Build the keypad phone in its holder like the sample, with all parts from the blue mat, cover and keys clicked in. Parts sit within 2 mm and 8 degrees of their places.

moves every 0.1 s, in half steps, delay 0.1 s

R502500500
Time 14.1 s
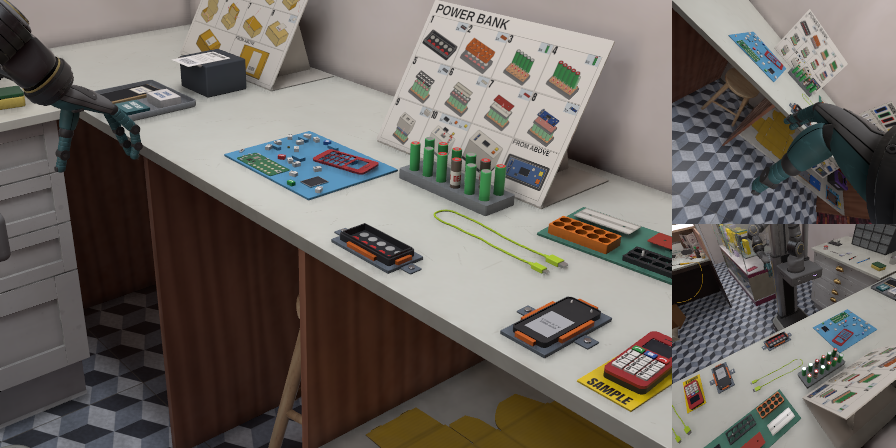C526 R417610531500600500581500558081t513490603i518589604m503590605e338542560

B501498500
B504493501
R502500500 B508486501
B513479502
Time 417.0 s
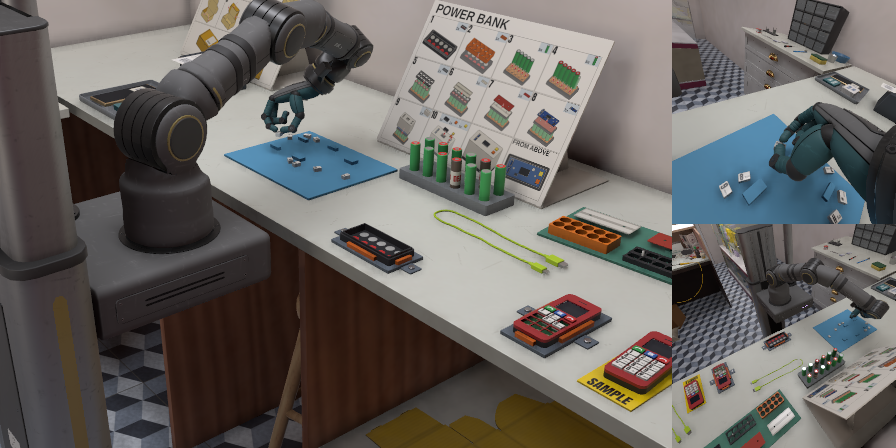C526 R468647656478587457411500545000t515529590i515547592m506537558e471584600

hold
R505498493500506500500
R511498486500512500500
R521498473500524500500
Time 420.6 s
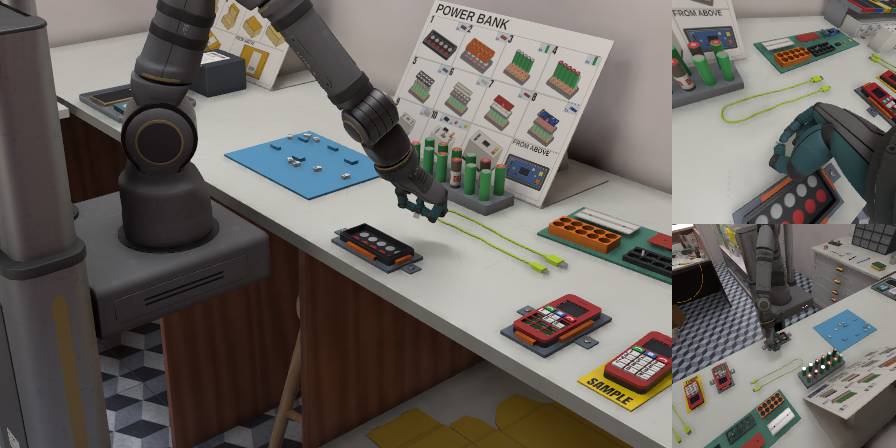C526 R530648565491586551590529467000t515529590i515547592m506537558e455545552

R533498437495562495500
R530500442496558497500
R530502444496556497500
R530502442494560499500
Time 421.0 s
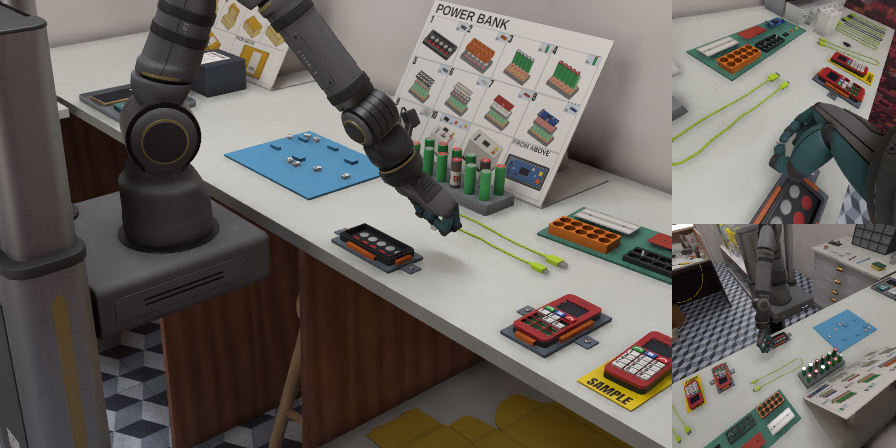C526 R536648555510587549573526437000t515529590i515547592m506537558e456545554

R533502437492564497500
R538498431490570496500
R541496428490576496500
R541494426490578496500
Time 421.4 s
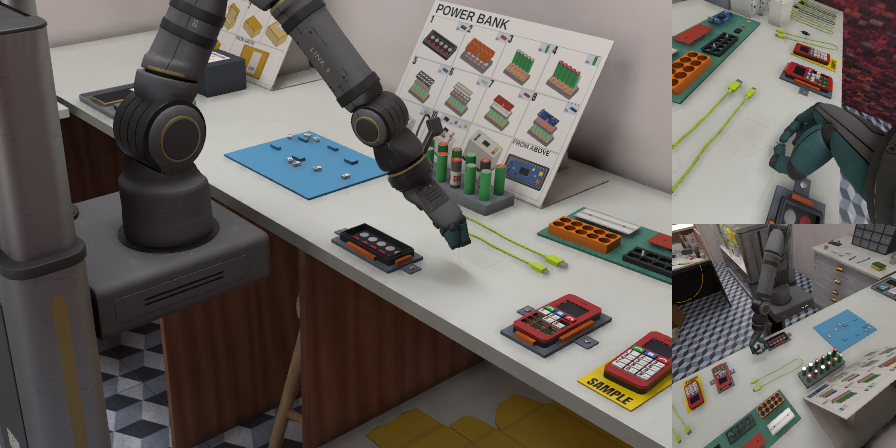C526 R541648545525588540549524416000t515529590i515547592m506537558e460549566

R543494426490580498500
R541496426490580498500
R541498426490580500500
R541500426491580503500
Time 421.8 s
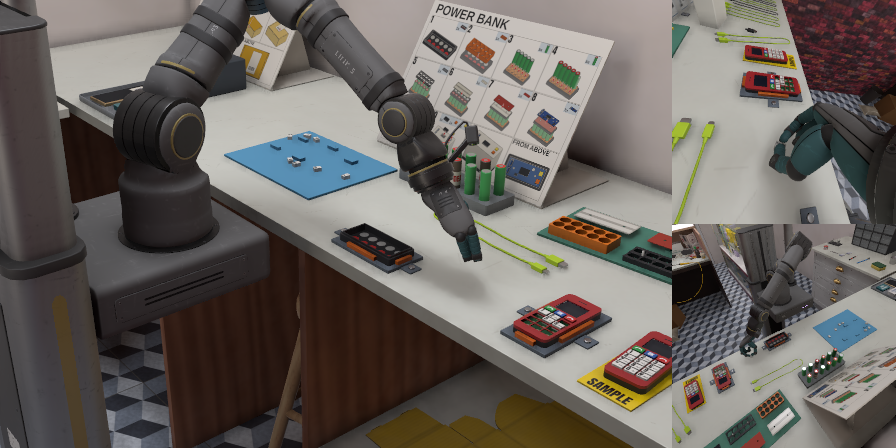C526 R547648532539589522511520403000t515529590i515547592m506537558e468563586

R538502429493576503500
R527502448496556501500
R513502470496534501500
hold
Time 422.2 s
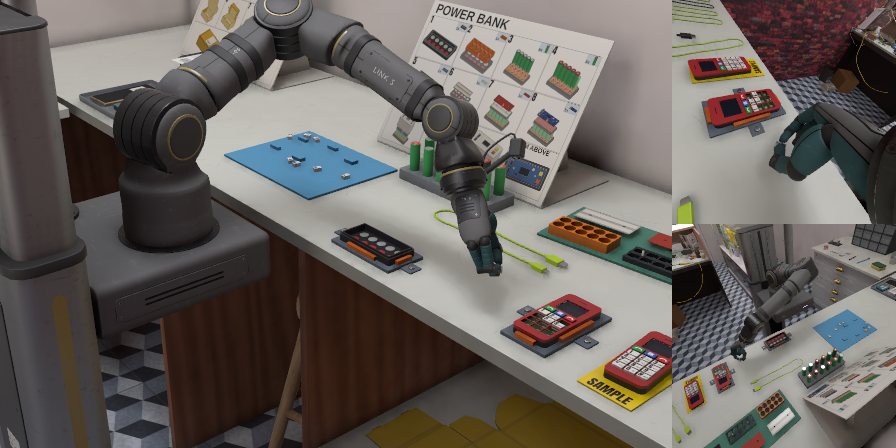C526 R554648521543590502471516406000t515529590i515547592m506537558e479581592

R501500496
hold
hold
R514498478500522500500
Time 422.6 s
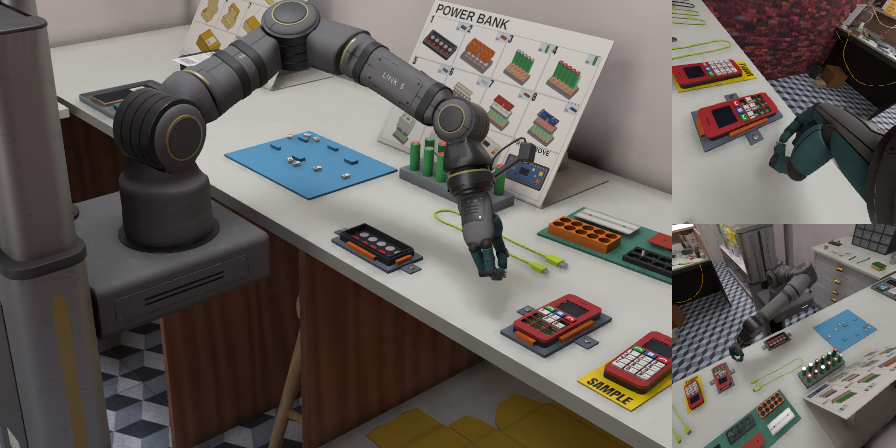C526 R554648519543590498465515407000t515529590i515547592m506537558e480584592

R526498456500546500500
R537498435500566502500
R540502430500572502500
R536506433500568502500
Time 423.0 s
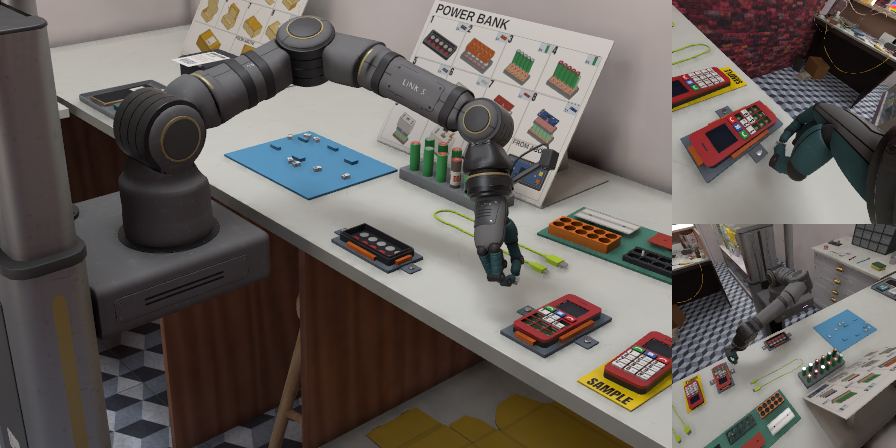C526 R558647513541590489445515418000t515529590i515547592m506537558e486589587

R530512440500560502500
R522518455500546500500
R515522470500532500500
R507522483
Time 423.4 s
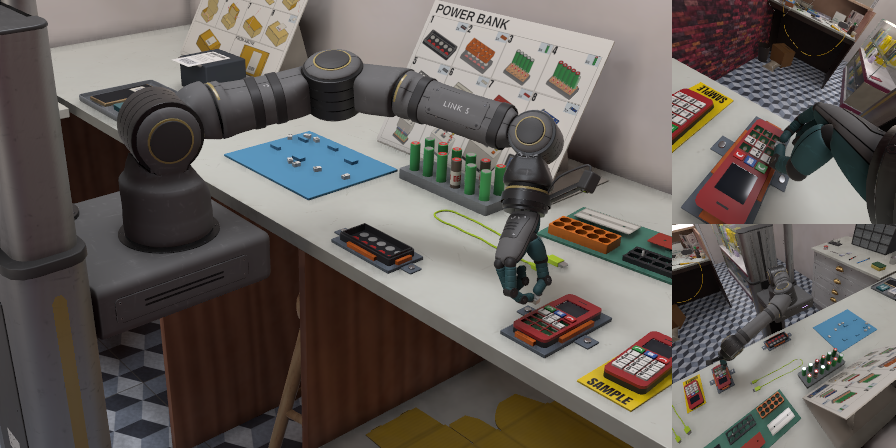C526 R562649504535591476422514439000t515529590i515547592m506537558e496597572

R503520492
hold
hold
hold
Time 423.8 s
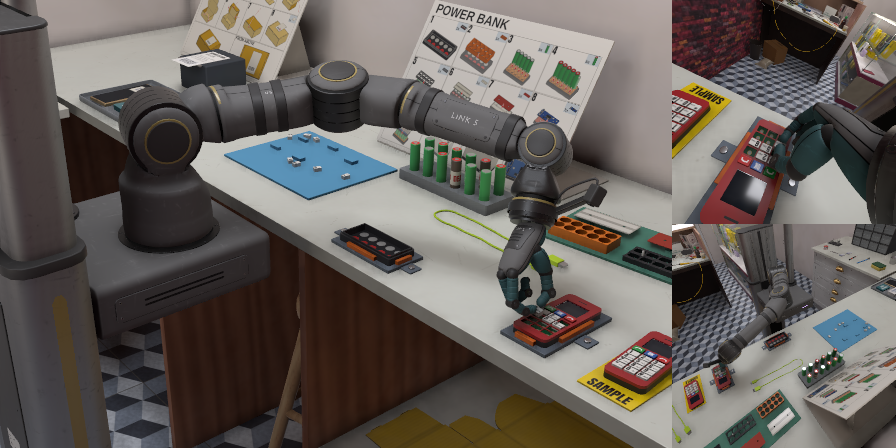C526 R563652502534591475419514443000t515529590i515547592m506537558e498600567

hold
R500500500
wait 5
R503500505500496500500
R507500507500492500500
hold
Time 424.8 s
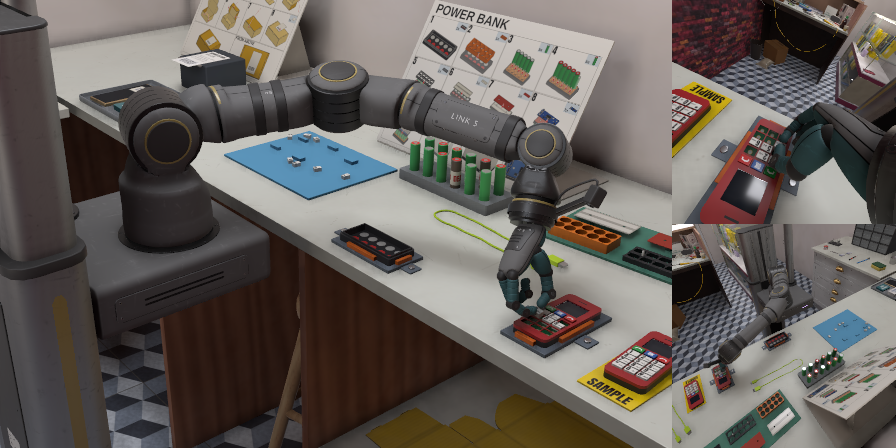C526 R563653502534591475420514442000t515529590i515547592m506537558e498600567

hold
R502502502
R502504502
R502506502
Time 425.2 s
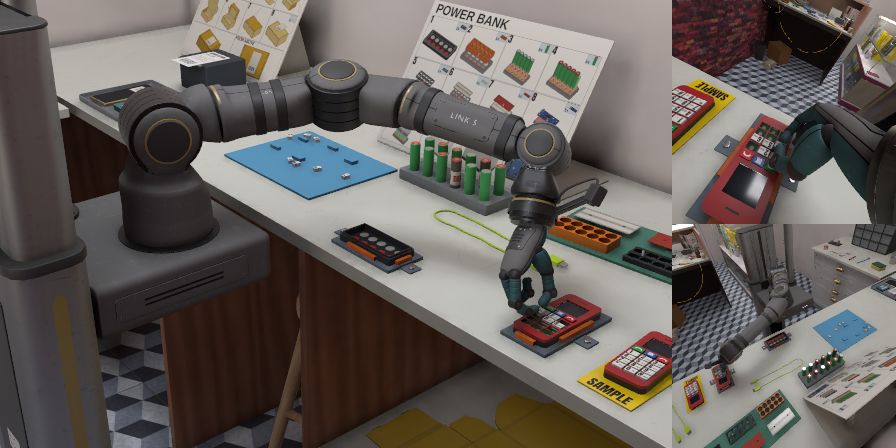C526 R564653503534591476421514440000t515529590i515547592m506537558e498600568

R502506502
hold
hold
R500502500
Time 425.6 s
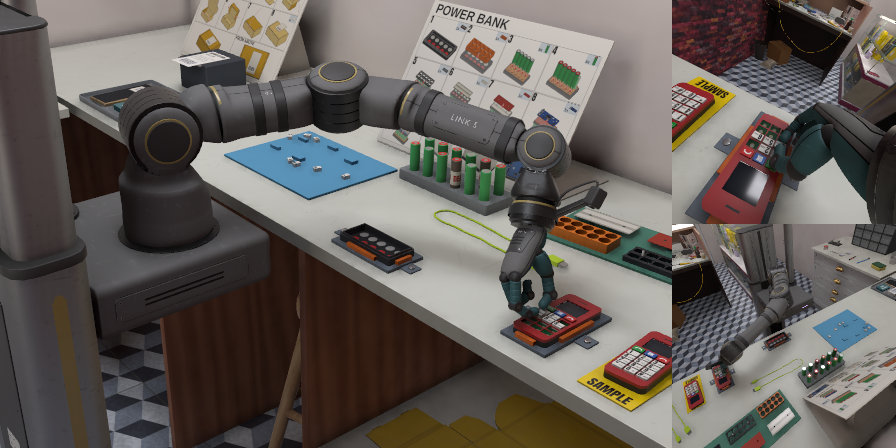C526 R564654503534591476421514440000t515529590i515547592m506537558e498601568

R498500498
R499500496496500497500
R499500496493500495500
R500500500481500495500e493520527
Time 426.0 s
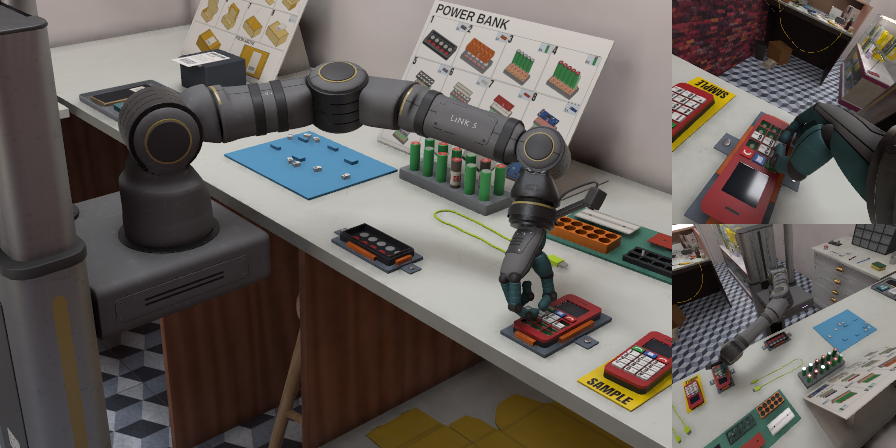C526 R564654503535590475421514440000t515529590i515547592m506537558e498601568

R500502502472502497500
R499502504465502500500
R501502504467502505500
R501502504475500504500
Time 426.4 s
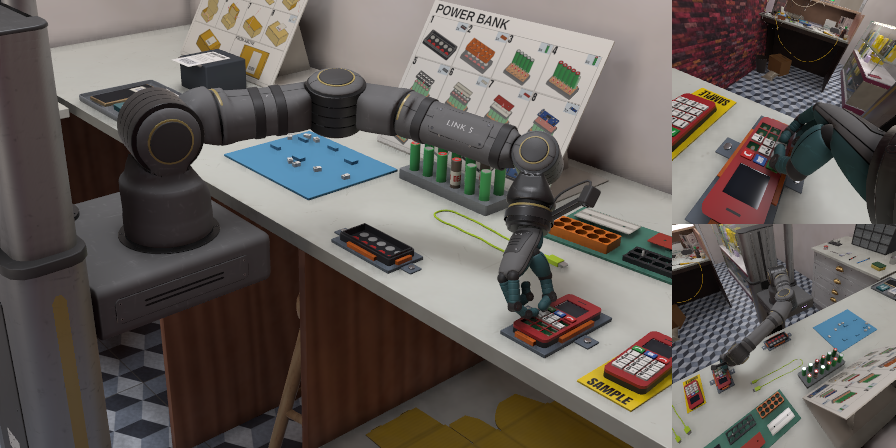C526 R564654503536586463421507439000t514529591i515546592m506537558e497604572

R502502502484500501500
hold
hold
hold
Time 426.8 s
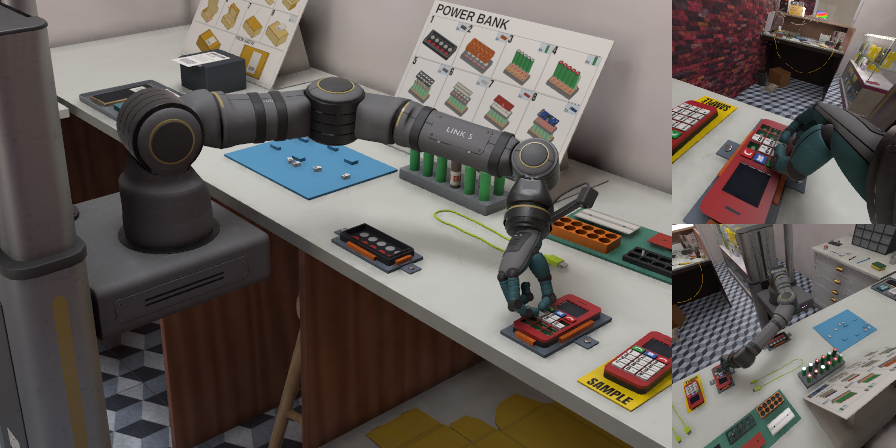C526 R564654503535582455421500439000t514529591i515546592m506537558e496608574

R500500500
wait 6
R500502502
hold
hold
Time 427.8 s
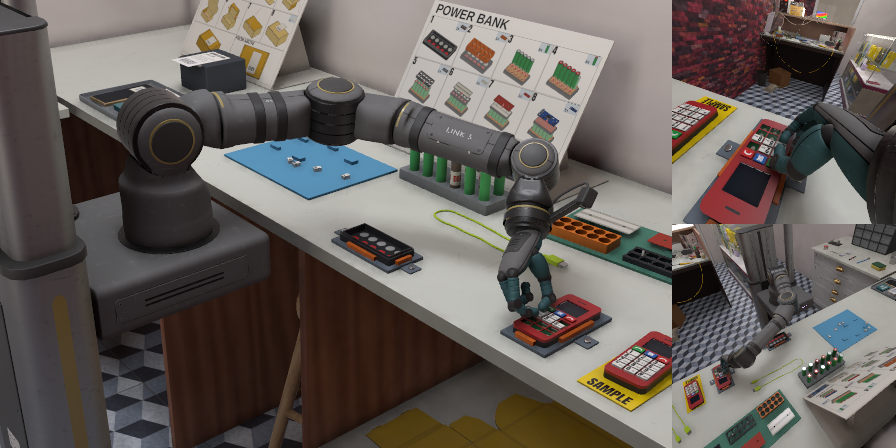C526 R564654503535582455421500439000t514529591i515546592m506537558e496608574

R500500500
hold
hold
Rt500501500i500498499
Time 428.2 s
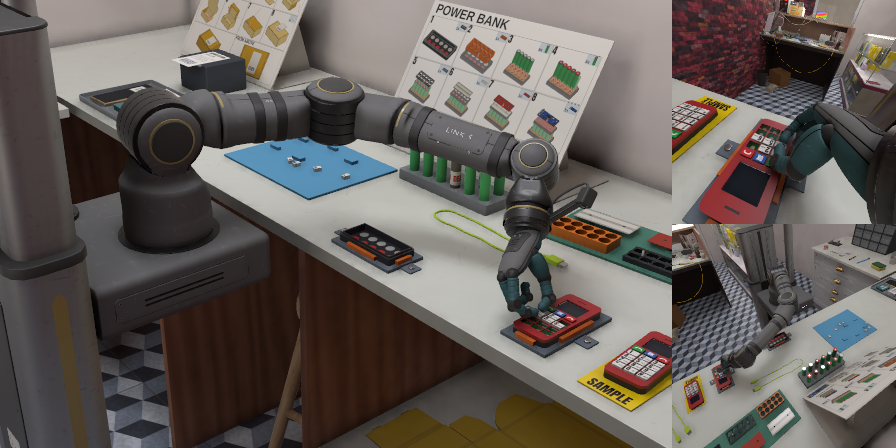C526 R564654503535582455421500439000t515529590i515547592m506537558e496608574

Rt501500500i500499500
Rt500499500i500501500
Rt500498500i500502500
Rt500497500i500503500
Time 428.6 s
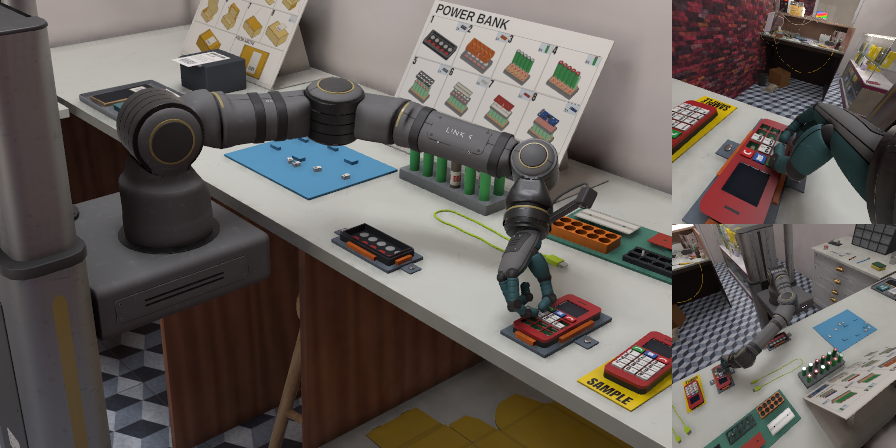C526 R564654503535582455421500439001t515529590i515547592m506537558e496608574

hold
Rt500497500
hold
Rt500499500
R500498500
R500498500505502505500
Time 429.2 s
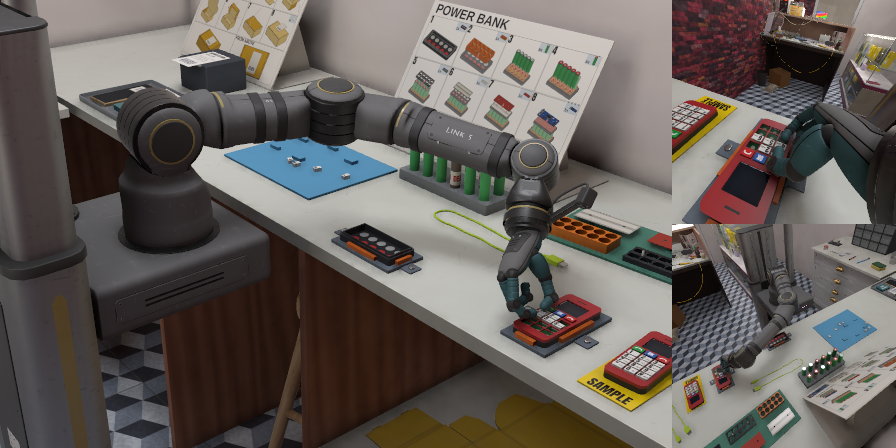C526 R564654503535582455421500439006t515525590i515550592m506537558e496608574

R502496500514504511500
R502496498523506518500t499502500i499502499m500500502
R502494498531506521500m500500503
R502494498532506524500m500500504
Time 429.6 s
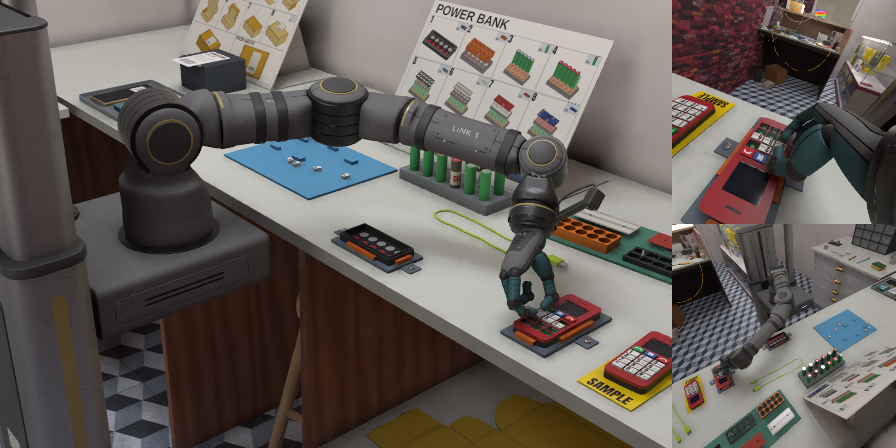C526 R564654503529587460420500440005t515526590i515550592m506537559e497607571

R502494498534506524500t500501500
R500494498529506521500
hold
hold
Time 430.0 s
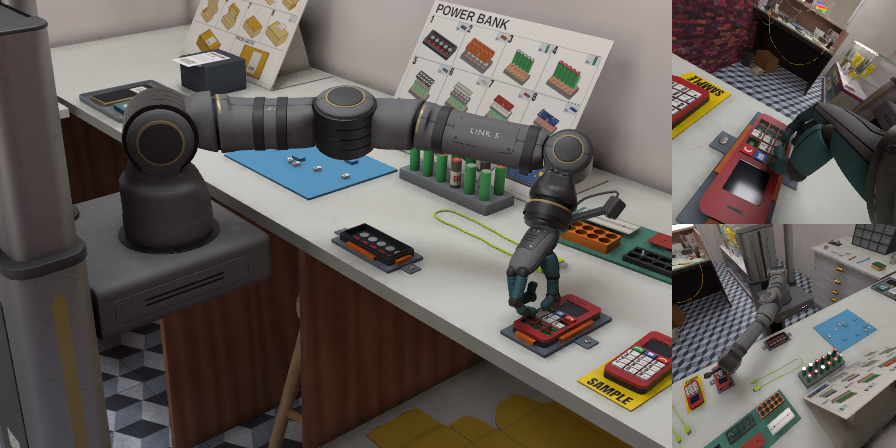C526 R564654503517595475418500443005t514527590i515552591m506537562e500606555

hold
Rt500504500i500495500
hold
R500500500t500504500i501495500
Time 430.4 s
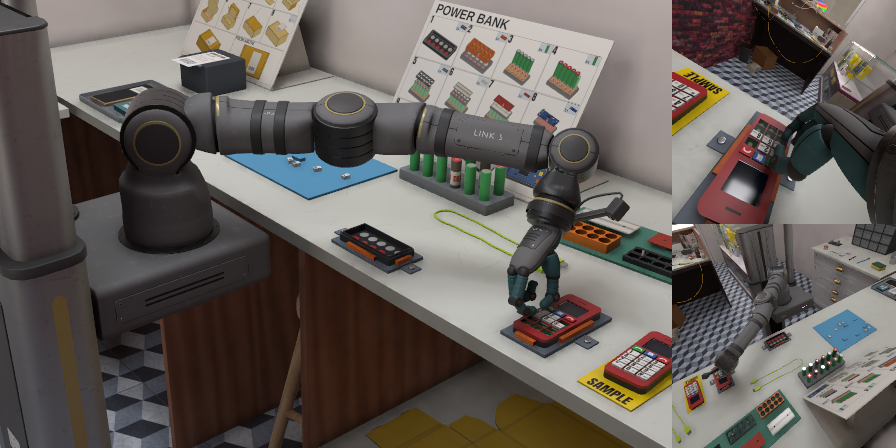C526 R564654503515596477417500444002t515529590i515549592m506537562e501606549

Rt500503500i501495500
Rt500503500i501495500
Rt500503500
R500500500t500503500
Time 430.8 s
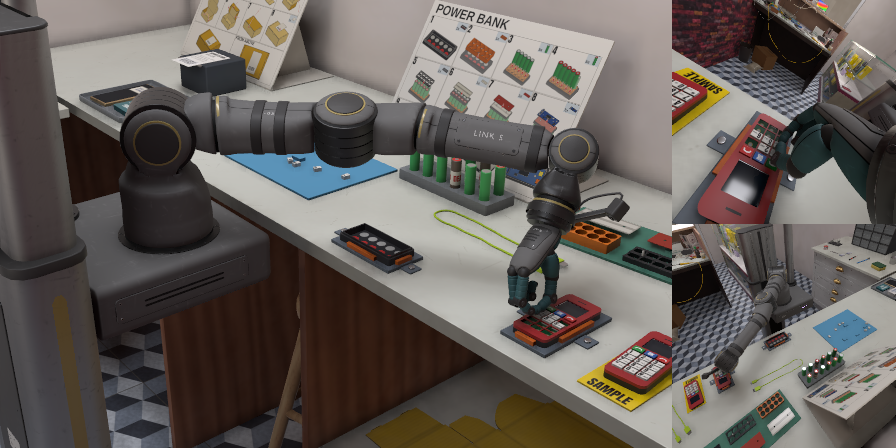C526 R564654503515596477417500444000t515533591i516544592m506537562e501606549

R500502500t500504500
R500506500t500502498i500497498
R500510500m500500498
R500514502t501502498m500500497
R500514502
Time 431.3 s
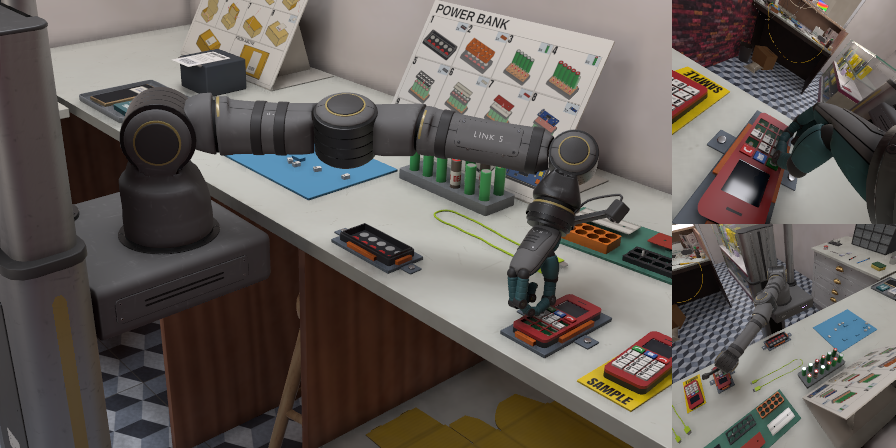C526 R564654503515596477417500444000t514534590i516543592m506537562e501607549

R500516502t501505498i501495497m500500497
Rt501507497i501492496
Ri502492496m500500497
hold
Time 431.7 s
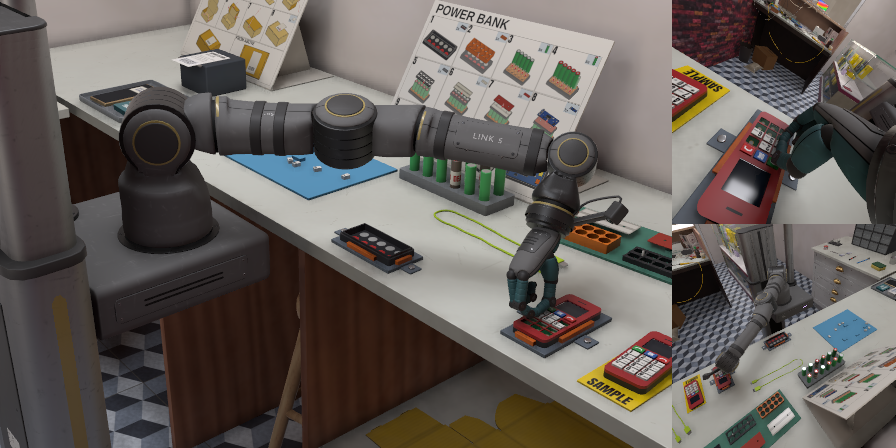C526 R564655503516596477417500444000t515534589i517542591m506537558e501607549

Rm500500497
R500512500
Rm500500498
Rm500501498
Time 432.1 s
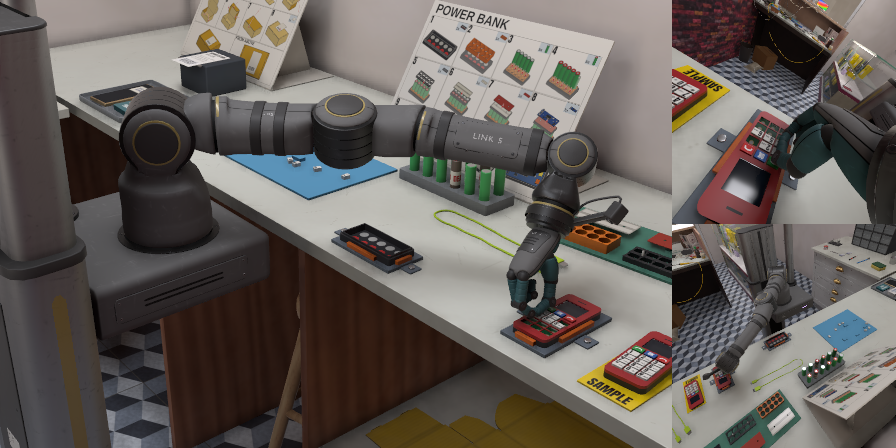C526 R564655503516596477418500443000t515534589i516542591m506537555e501607549

R500508500
R500500500
R500492500t501506498i501495497m499500500
R500486500t500500499i500502499m499500503
R500474502t500493501i499509500m500497506
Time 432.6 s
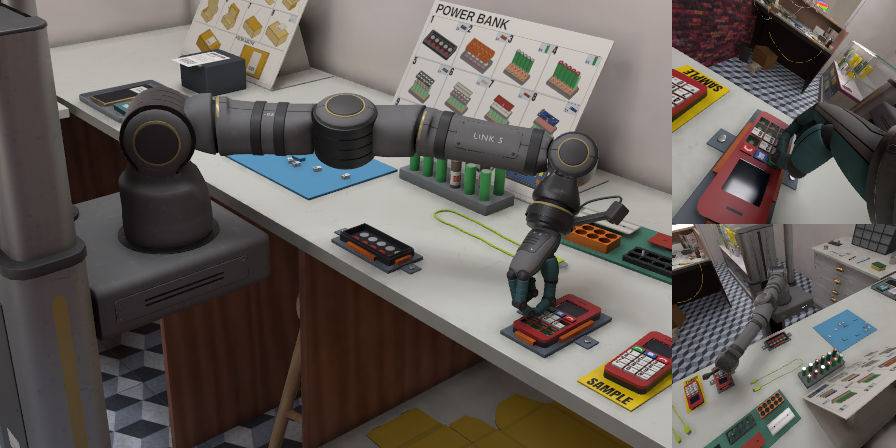C526 R564655503515596477417500444000t515534589i516542591m506538553e501607549

R497462506500498500500t500491502i499511501m500499508
R491452519500494500500i499509501
R480446537498490498500t500496501m500501504
R463446561496484497500m500500502e471452649
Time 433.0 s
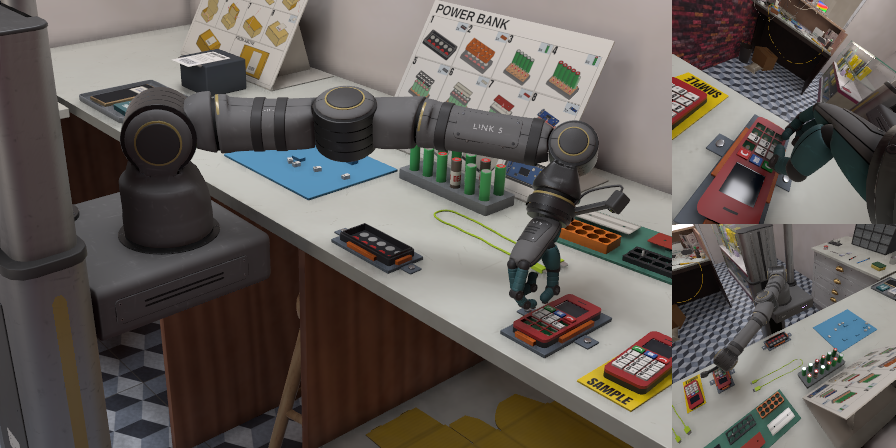C526 R563650504516596478418500443005t515527591i515552592m505536561e500604552

R447452586496478497500
R436462605494474497500
R425476617494470497500
R422488623494468497500
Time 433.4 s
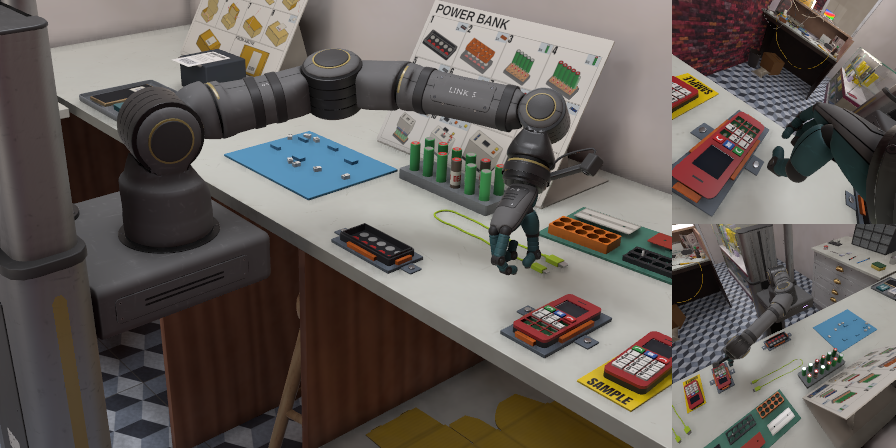C526 R557643515520596478424501435007t515525591i515554591m505537562e494596576

R420496626494466497500
R419498628496466497500e370482618
R419500628496468497500
R420500626496468497500
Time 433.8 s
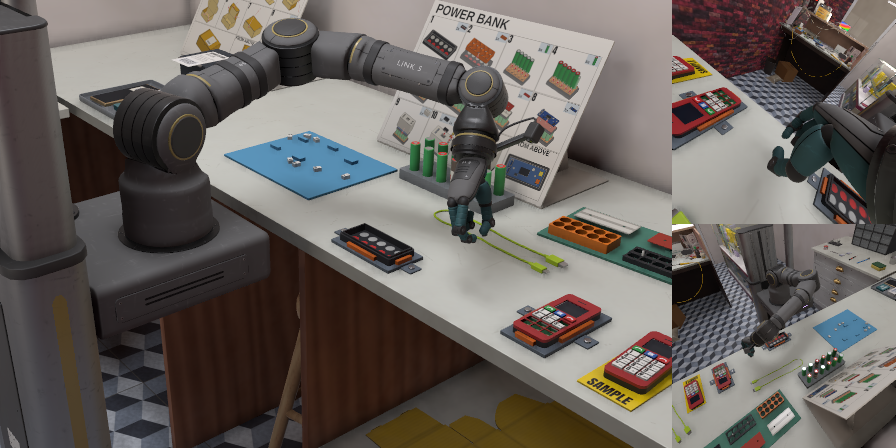C526 R546641534526594480437501422007t515525591i515554591m505537562e477591598

R422500627497468495500
R424500627497466495500
R424500627497466495500
R424500627497468495500
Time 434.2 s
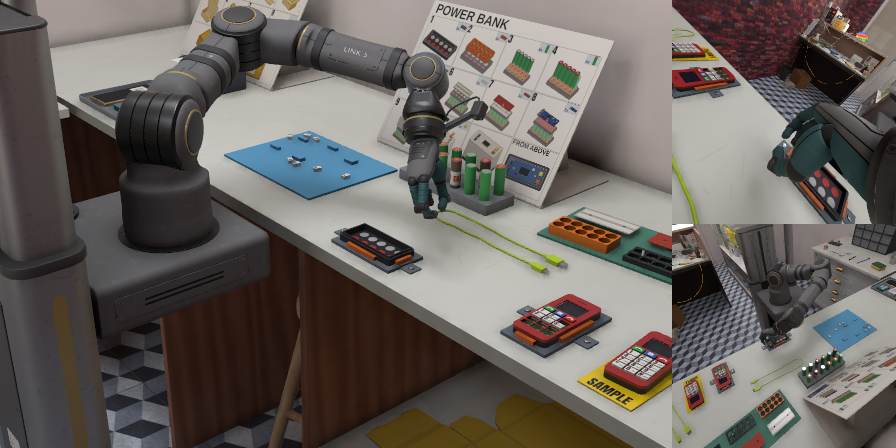C526 R534641554532593483452501412007t515525591i515554591m505537562e455589610

R422500625497468495500e360508515
R424500625499468496500
R424500625499466496500
R424500625499466496500
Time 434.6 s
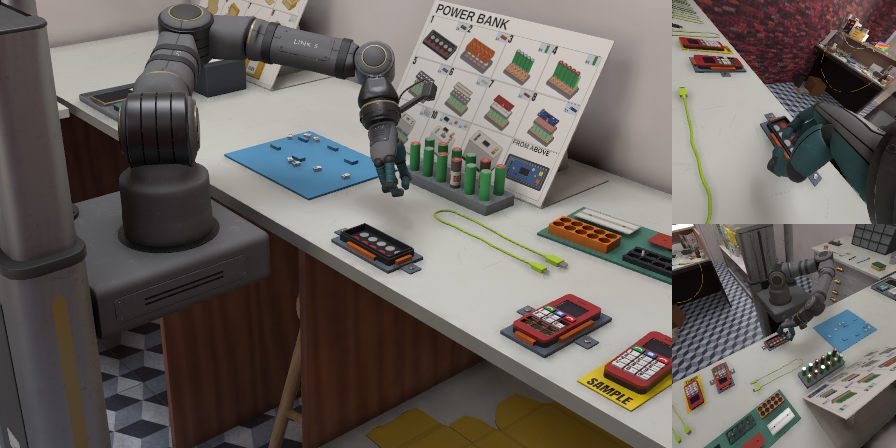C526 R522641574538592487468500405007t515525591i515554591m505537562e433590614

R424500625499468496500
R424500625499468494500
R424500625501468494500
R424500625501466494500
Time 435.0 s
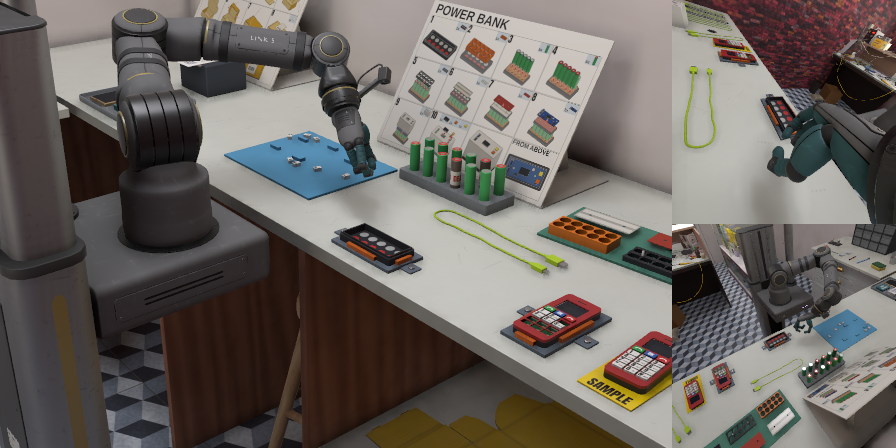C526 R510641594542591494485500401007t515525591i515554591m505537562e415591611

R424500625501466496500
R424504625501466496500e440518472
R426512623501468496500
R430522614501470494500
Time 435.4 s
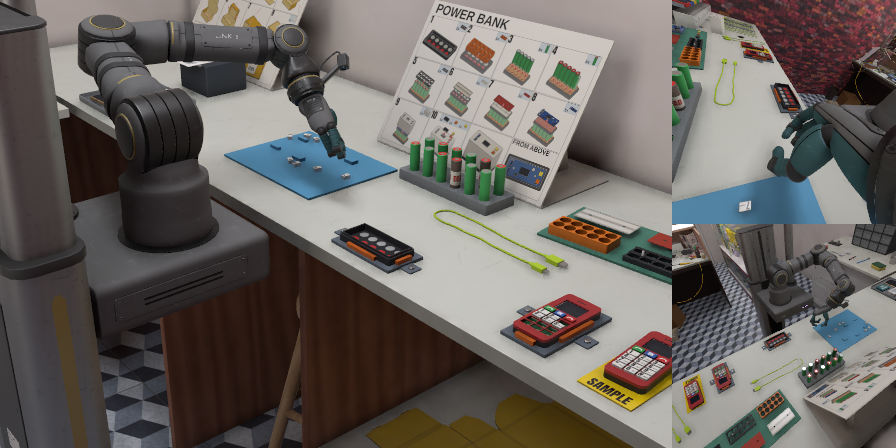C526 R498641614545589502504500400007t515525591i515554591m505537562e403593606

R438534601501472496500
R452544581501478496500
R466550557502484498500
R480546535
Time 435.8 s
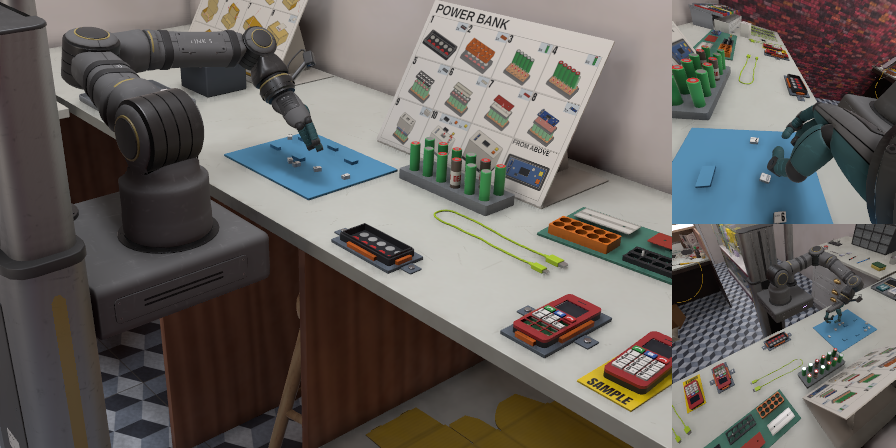C526 R488645631547588509519500402007t515525591i515554591m505537562e398597604

R491538517502494500500
R497526506
hold
R502506500500500500500
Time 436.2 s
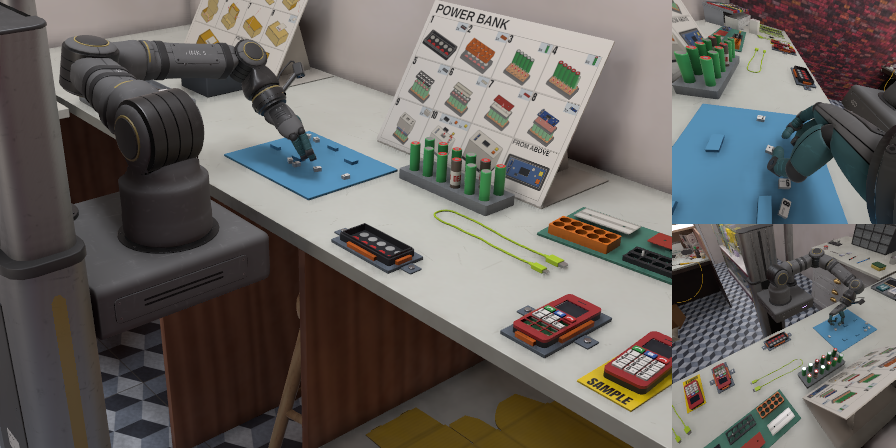C526 R485652635547587511523500403007t515525591i515554591m505537562e397600604

hold
hold
R502500498
hold
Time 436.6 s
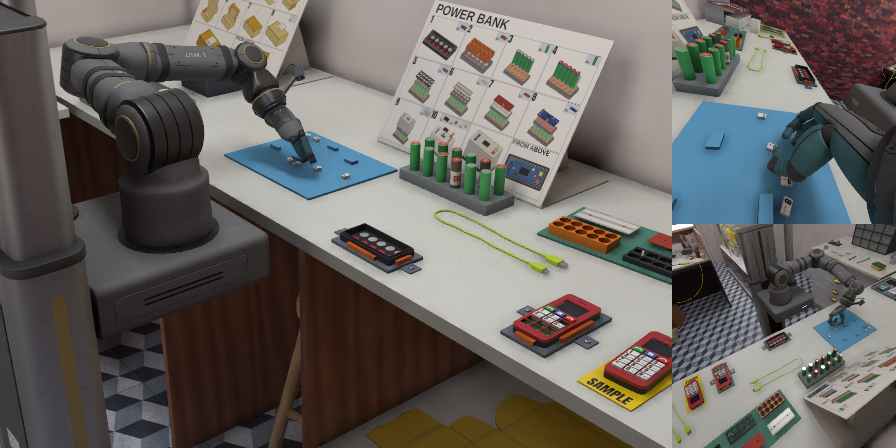C526 R485653635547587511523500403007t515525591i515554591m505537562e397600604

hold
hold
hold
R502498498
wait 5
R508504499
R514510498
R519514497
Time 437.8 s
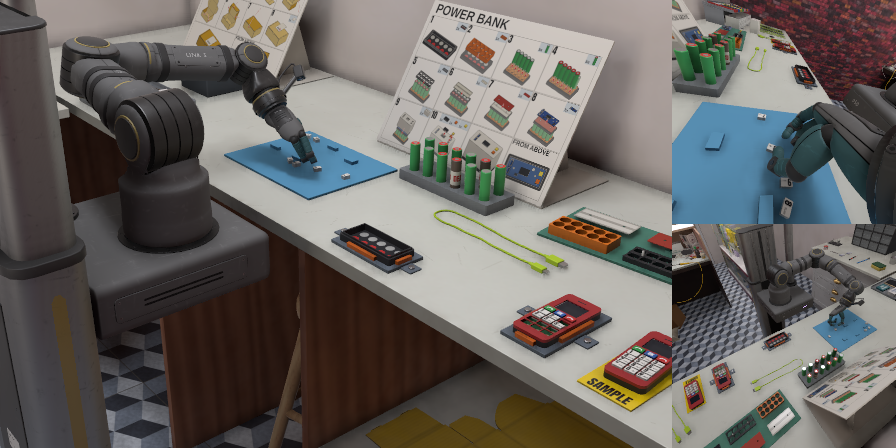C526 R486653635547587511523500403007t515525591i515554591m505537562e397600604

R517518497
R512518498
R506516499
R504512499
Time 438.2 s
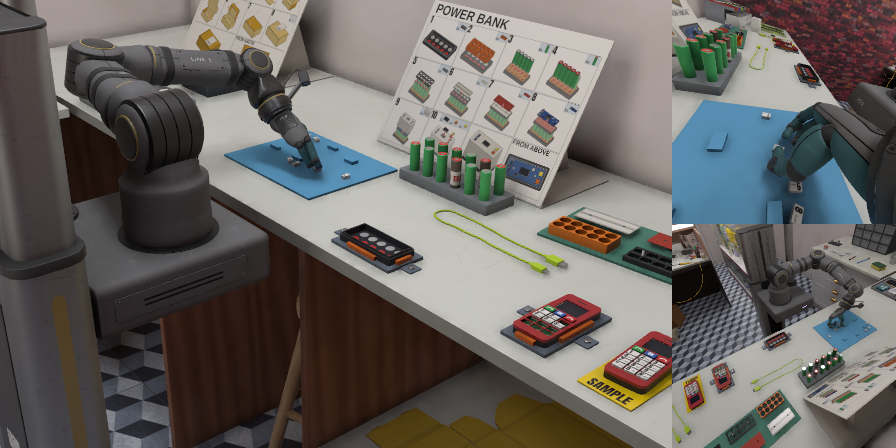C526 R488655635547587511523500403007t515525591i515554591m505537562e399601605

R502508498
hold
hold
hold
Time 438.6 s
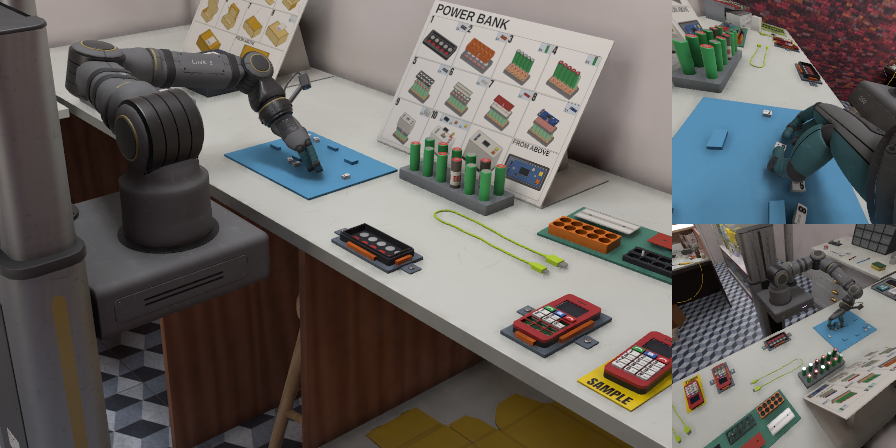C526 R488657635547587511523500403007t515525591i515554591m505537562e399602605

Rt500506499i500495500
hold
Rt500505500i500495500
Ri501495500
Ri501495500
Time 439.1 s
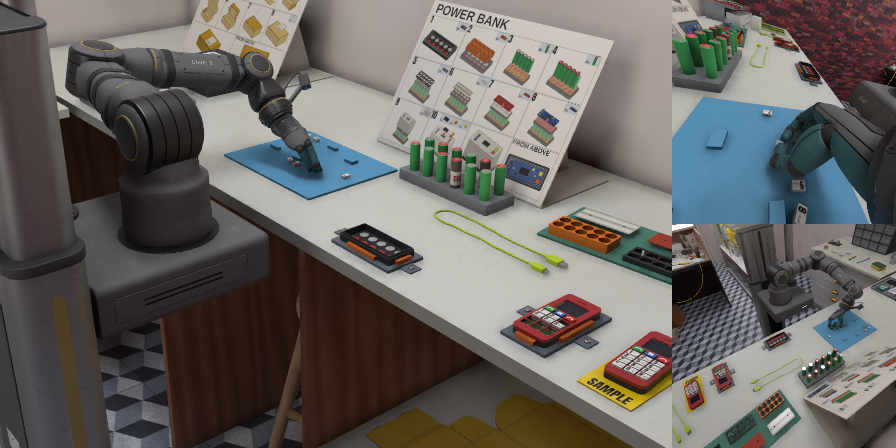C526 R488657635547587511523500403000t515531590i515549592m505536562e399602605

Rt500498499i500499499
Rt500500498i500499498m500500498
Rt500503498i500497498m500500497
hold
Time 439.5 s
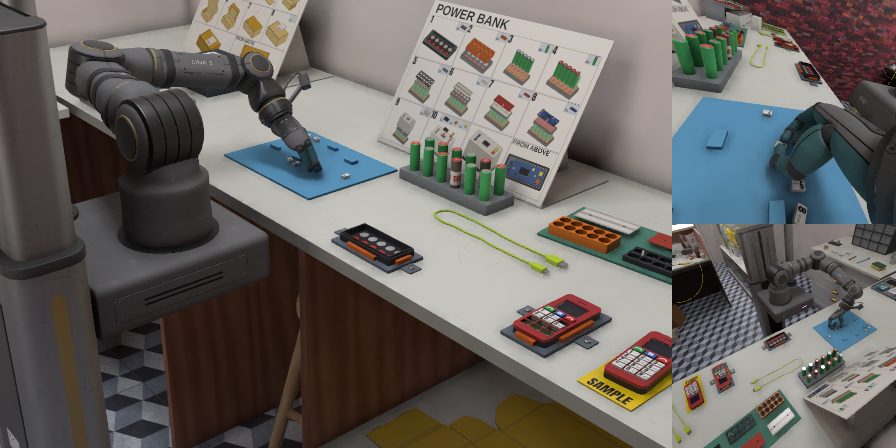C526 R488657635547587511523500403000t515529590i515547591m505537561e399602605

Rm500500497
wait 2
R502496498m500500499
R502492498
R502486500
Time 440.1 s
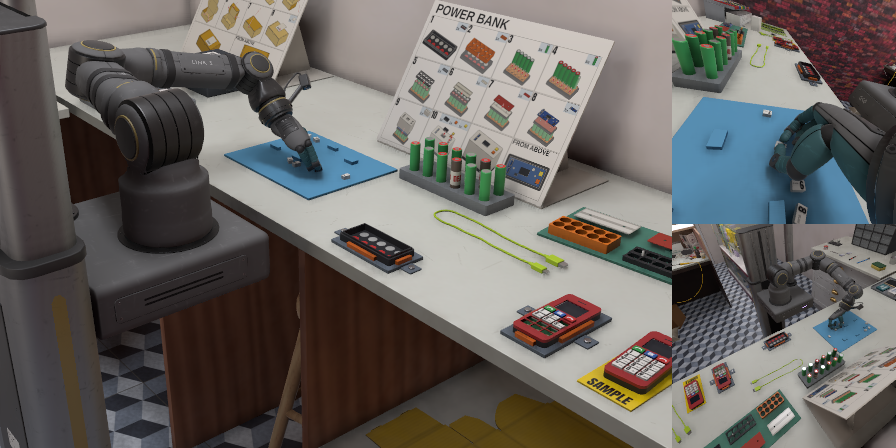C526 R488657635547587511523500403000t514529590i515547592m505537558e399602605

R502480500
R502470498
R503458494500502500500
R512450480500506502500
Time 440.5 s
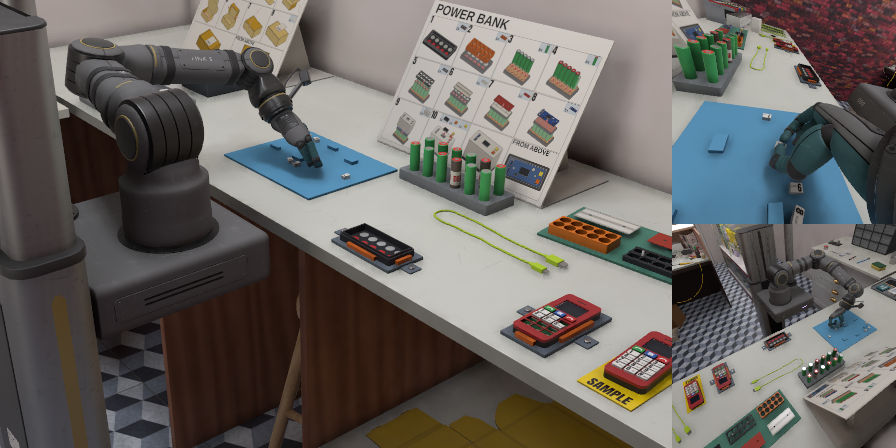C526 R488654635547587511523500403000t514529590i515547592m505537557e399601605

R520446463500510502500e502480498
R537450437502516502500
R547458415502522502500
R559472392504526503500
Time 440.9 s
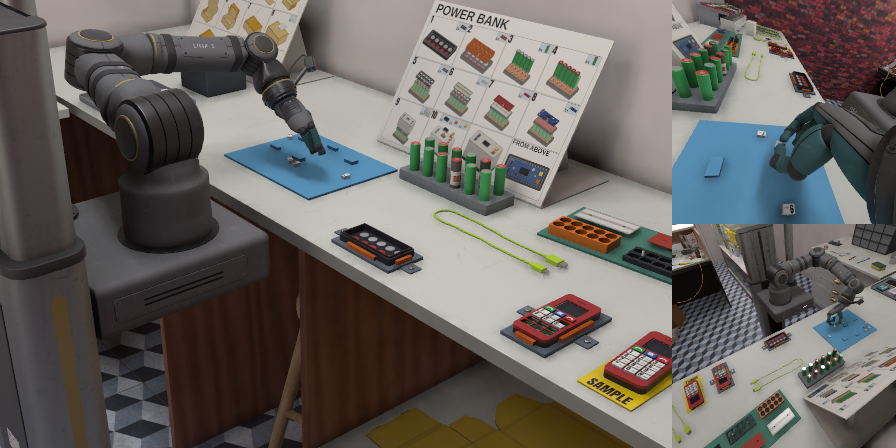C526 R491646630547588509519500402000t514529590i515547592m505537557e399597605

R567484379504530503500
R570492372504532503500
R571498368502532502500
R571498368502532502500
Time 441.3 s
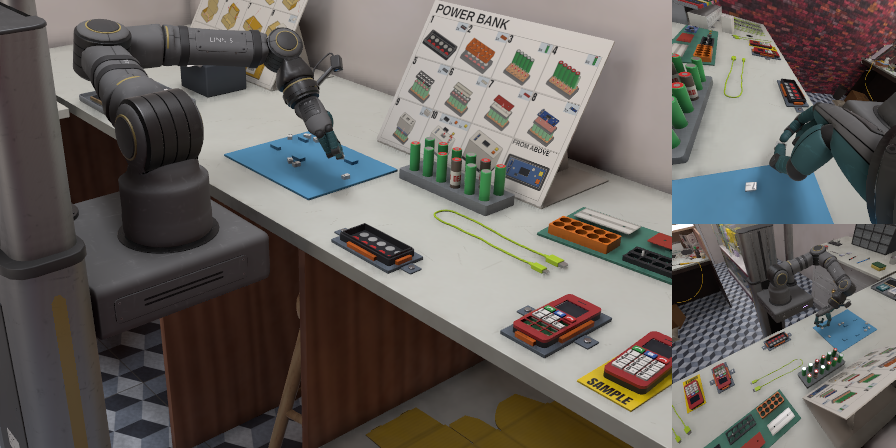C526 R500643613547588504504503400000t514529590i515547592m505537557e403594606

R571500368504532503500e572492528
R571500368504534501500
R571500368504534501500
R571500368504534501500
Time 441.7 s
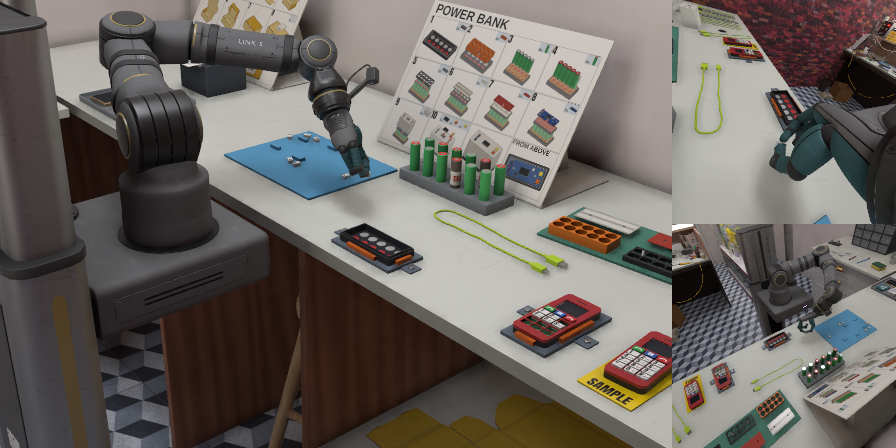C526 R511643593546589498487504401000t514529590i515547592m505537557e414592610

R573500368504532501500
R573500368504532501500
R573500368504532501500
R571500368504532501500
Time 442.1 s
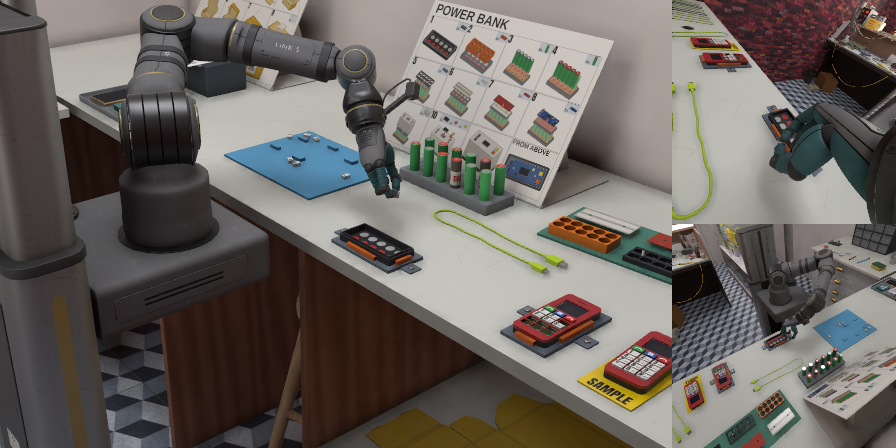C526 R522643572544589492469507405000t514529590i515547592m505537557e430590613

R571500368504532501500
R571498368504532501500
R571498368504532499500e637506456
R571500368504534499500e637514444
